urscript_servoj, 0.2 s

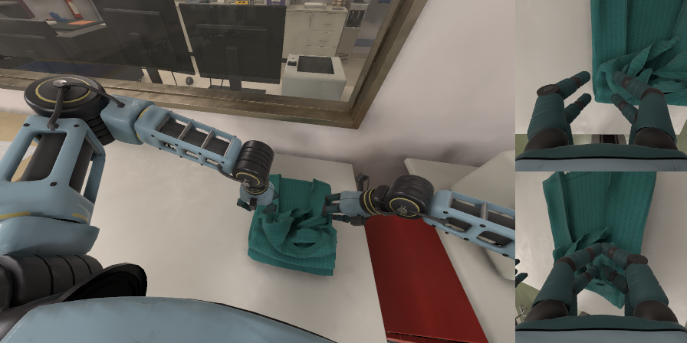R joints 89 64 -106 125 -99 47 -29, 428 -127 172, 21 44 -87, 6 -90 -44, 0, tips 19 -3 131, 19 5 132, -19 7 130, -19 -10 130. L joints 104 36 -109 128 -98 75 6, 375 84 204, 18 0 -98, 7 -100 1, 29, tips 19 23 131, 19 -22 132, -19 -23 131, -19 23 131. Torso joints 714. Base. Head 15 50. Camera 128 19 660, 62 17 -77, 26 -97 0
servoj([1.5537, 1.1135, -1.8505, 2.1740, -1.7283, 0.8251, -0.5069]) # right
rq_move(255) # right
set_thumb([0.019, -0.003, 0.131]) # right
set_index([0.019, 0.005, 0.132]) # right
set_middle([-0.019, 0.007, 0.130]) # right
set_ring([-0.019, -0.010, 0.130]) # right
servoj([1.8151, 0.6357, -1.9047, 2.2352, -1.7175, 1.3087, 0.1101]) # left
rq_move(188) # left
set_thumb([0.019, 0.023, 0.131]) # left
set_index([0.019, -0.022, 0.132]) # left
set_middle([-0.019, -0.023, 0.131]) # left
set_ring([-0.019, 0.023, 0.131]) # left
set_torso([0.714])
set_base([0.000, 0.000, 0.0000])
set_head([0.2624, 0.8728])

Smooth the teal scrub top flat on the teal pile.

servoj([1.5552, 1.1142, -1.8493, 2.1748, -1.7259, 0.8265, -0.5068]) # right
set_thumb([0.019, 0.028, 0.106]) # right
set_index([0.019, -0.041, 0.087]) # right
set_middle([-0.019, -0.035, 0.092]) # right
set_ring([-0.019, 0.034, 0.093]) # right
servoj([1.8368, 0.6088, -1.9142, 2.2605, -1.7010, 1.3083, 0.1548]) # left
set_index([0.019, -0.023, 0.132]) # left
set_torso([0.713])
set_head([0.2602, 0.8723])
